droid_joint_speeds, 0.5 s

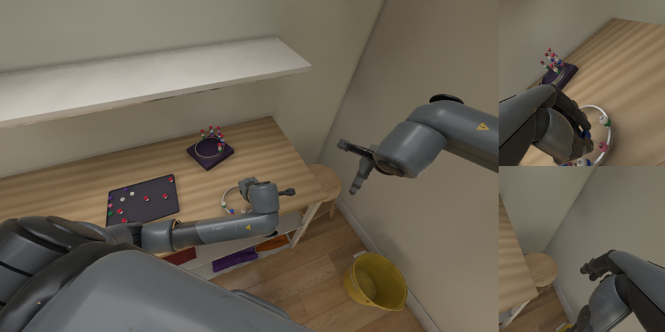R joints 70 70 -65 118 -125 81 -98, 520 -144 1073, 0 0 -100, 96 -28 0, 96, tips 17 -13 122, 29 106 123, 6 107 125, -18 107 121. L joints 10 31 -54 114 -10 -101 100, 451 143 876, 0 0 -100, -72 -69 0, 8, tips 16 -33 124, 25 -59 125, 6 -56 125, -13 -42 59. Torso joints 751. Camera 121 28 1500, 58 23 -78, 36 -93 0

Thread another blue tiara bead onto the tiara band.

[0.00, 0.00, 0.00, 0.00, 0.00, 0.00, 0.00, 0.00, 0.000, 0.000, 0.000, 0.000, 0.000, 0.000, 0.000, 0.000, 0.000, 0.000, 0.000, 0.000, -0.01, -0.01, -0.02, -0.05, -0.02, 0.05, 0.03, 1.00, 0.000, 0.000, 0.000, 0.000, 0.000, 0.000, 0.000, 0.000, 0.000, 0.000, 0.000, 0.000, 0.000]
